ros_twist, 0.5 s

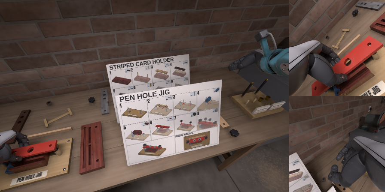R 562 -331 1174, 54 45 -71, 64 -77 0, 7, tips 17 31 107, 18 63 108, 6 43 74. L 318 450 964, -1 0 -100, -97 -26 1, 33, tips 15 -23 124, 22 -71 125, 4 -71 125. Base. Head 0 45. Camera 126 0 1441, 71 0 -70, 0 -100 0

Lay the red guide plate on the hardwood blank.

right_twist: {linear: {x: 0.000, y: 0.000, z: 0.000}, angular: {x: 0.00, y: 0.00, z: 0.00}}
right_gripper: {position: 0.007}
right_thumb: {thumb_x: 0.000, thumb_y: 0.000, thumb_z: 0.000}
right_index: {index_x: 0.000, index_y: 0.000, index_z: 0.000}
right_middle: {middle_x: 0.000, middle_y: 0.000, middle_z: 0.000}
left_twist: {linear: {x: 0.002, y: 0.002, z: -0.016}, angular: {x: 0.00, y: 0.00, z: 0.00}}
left_gripper: {position: 0.018}
left_thumb: {thumb_x: 0.000, thumb_y: 0.000, thumb_z: 0.000}
left_index: {index_x: 0.000, index_y: 0.000, index_z: 0.000}
left_middle: {middle_x: 0.000, middle_y: 0.000, middle_z: 0.000}
cmd_vel: {linear: {x: 0.000, y: 0.000}, angular: {z: 0.000}}
head: {pan: 0.00, tilt: 0.00}
